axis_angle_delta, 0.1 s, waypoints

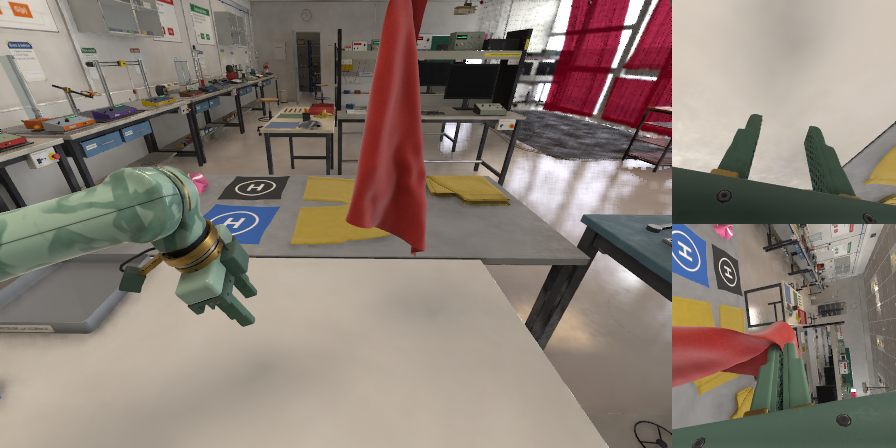R 600 -93 646, 90 36 -25, 24 9 97, 2. L 505 138 217, 20 -30 -93, 98 14 16, 41. Base. Head 0 30. Camera 176 0 550, 87 0 -50, 0 -100 0

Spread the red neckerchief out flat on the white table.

right position: -0.3 -0.3 -0.4; rotation: -0.01 0.01 1.00 6.1; gripper: 0.1
left position: -0.6 0.0 1.2; rotation: -0.85 -0.48 0.23 6.2
base: 0.0 0.0 0.0
